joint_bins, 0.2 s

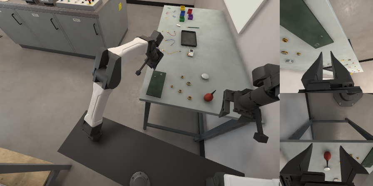R joints 4 0 94 77 90 1, 324 -280 1015, 15 1 -99, -5 100 0, 75. L joints 16 39 63 46 87 -2, 567 144 939, 49 -19 -85, 34 94 -2, 22. Camera 19 25 1493, 50 20 -84, 36 -93 0

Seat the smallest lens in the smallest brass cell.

128 128 128 128 128 128 254 130 122 152 101 129 130 75
